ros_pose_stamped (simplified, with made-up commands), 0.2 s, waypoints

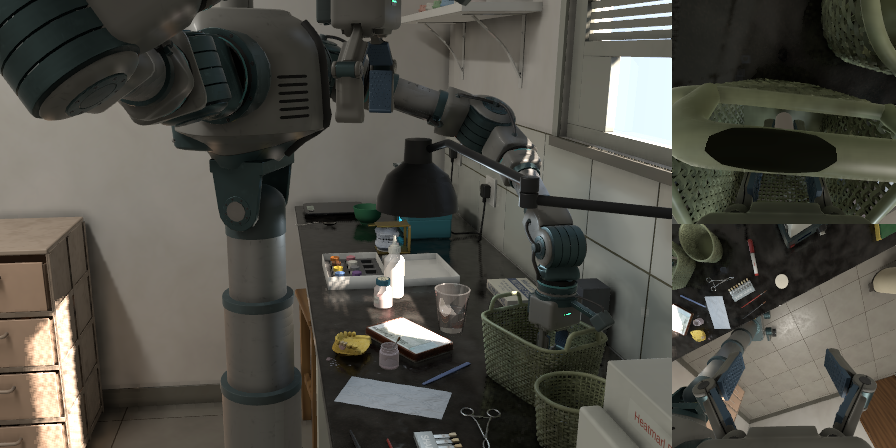R 298 -343 507, 0 0 -100, 0 -100 0, 96. L 486 124 42, 0 -1 -100, -66 -75 1, 23. Base. Camera 494 -1002 573, -32 92 -25, 95 33 -1
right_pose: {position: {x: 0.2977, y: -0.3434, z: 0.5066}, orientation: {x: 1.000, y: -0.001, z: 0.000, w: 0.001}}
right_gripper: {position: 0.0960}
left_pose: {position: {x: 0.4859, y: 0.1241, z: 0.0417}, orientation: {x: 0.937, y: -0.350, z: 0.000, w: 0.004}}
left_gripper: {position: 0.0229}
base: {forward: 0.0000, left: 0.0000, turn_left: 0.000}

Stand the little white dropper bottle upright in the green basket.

right_pose: {position: {x: 0.2977, y: -0.3432, z: 0.5067}, orientation: {x: 1.000, y: -0.001, z: 0.000, w: 0.001}}
left_pose: {position: {x: 0.4858, y: 0.1239, z: 0.0355}, orientation: {x: 0.937, y: -0.350, z: 0.001, w: 0.004}}
left_gripper: {position: 0.0181}
base: {forward: 0.0000, left: -0.0001, turn_left: 0.000}
